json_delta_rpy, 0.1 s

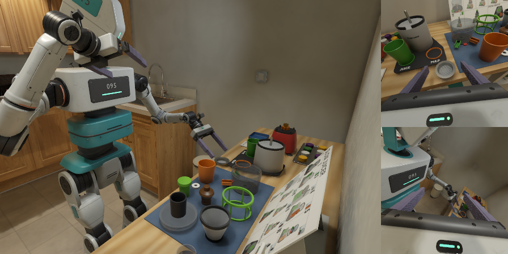R 331 -65 484, -24 88 -41, 88 38 29, 128. L 523 330 55, 82 -15 -56, -18 -98 0, 104. Base. Camera 938 -573 531, -52 79 -33, 83 55 1

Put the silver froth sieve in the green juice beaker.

{"left": {"position": {"x": 7.3, "y": -1.1, "z": -9.5}}}
